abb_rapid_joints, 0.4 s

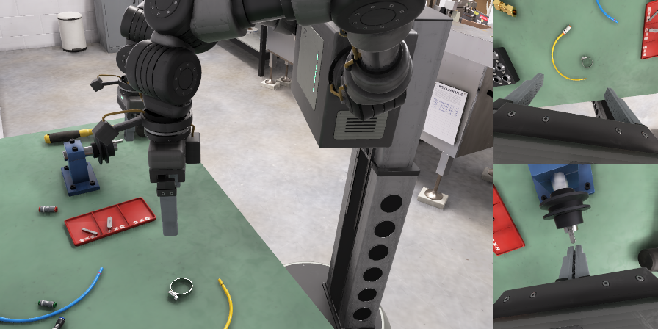R joints 105 2 -109 80 -69 9 149, 590 -19 104, 16 6 -99, 36 -93 0, 2. L joints -24 134 20 107 -65 34 132, 449 475 248, 0 0 -100, 0 -100 0, 110. Torso joints 712. Camera 407 1024 653, -11 -85 -52, -99 10 4
T_ROB_R: MoveAbsJ [104.7,1.8,-109.2,80.2,-68.7,9.4,148.5], vmax, fine, tool0;
T_ROB_R: g_MoveTo 1.9;
T_ROB_L: MoveAbsJ [-24.4,134.5,19.5,106.6,-65.2,34.1,131.7], vmax, fine, tool0;
T_ROB_L: g_MoveTo 110.0;
Set_torso [712.1];

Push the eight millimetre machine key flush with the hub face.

T_ROB_R: MoveAbsJ [104.6,0.6,-109.6,77.1,-69.4,11.9,146.8], vmax, fine, tool0;
T_ROB_R: g_MoveTo 0.0;
